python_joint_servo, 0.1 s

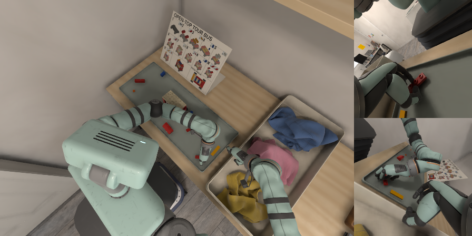R joints 83 86 -69 116 133 -57 -22, 476 -202 118, 1 3 -100, 24 97 3, 15, tips 14 20 90, 14 58 92, 5 37 63. L joints 77 15 -58 82 127 -100 -36, 393 -104 9, -2 -1 -100, 78 62 -2, 5, tips 15 -26 90, 15 -50 91, 5 -38 53. Torso joints 154. Base. Camera 227 -146 897, 24 31 -92, 72 -69 -4
right.servo_j([1.451, 1.509, -1.204, 2.021, 2.321, -0.998, -0.387])
right.gripper.move(0.015)
right.move_thumb(0.014, 0.020, 0.090)
right.move_index(0.014, 0.058, 0.092)
right.move_middle(0.005, 0.037, 0.063)
left.servo_j([1.340, 0.264, -1.016, 1.439, 2.209, -1.746, -0.624])
left.gripper.move(0.005)
left.move_thumb(0.015, -0.026, 0.090)
left.move_index(0.015, -0.050, 0.091)
left.move_middle(0.005, -0.038, 0.053)
torso.move(0.154)
base.move(0.000, 0.000, 0.000)

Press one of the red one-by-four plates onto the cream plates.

right.servo_j([1.451, 1.509, -1.204, 2.021, 2.320, -0.998, -0.386])
right.gripper.move(0.014)
right.move_thumb(0.014, 0.021, 0.091)
right.move_middle(0.005, 0.036, 0.063)
left.servo_j([1.354, 0.317, -0.999, 1.519, 2.194, -1.698, -0.520])
left.gripper.move(0.000)
left.move_thumb(0.016, -0.033, 0.087)
left.move_index(0.016, -0.044, 0.088)
left.move_middle(0.005, -0.038, 0.052)
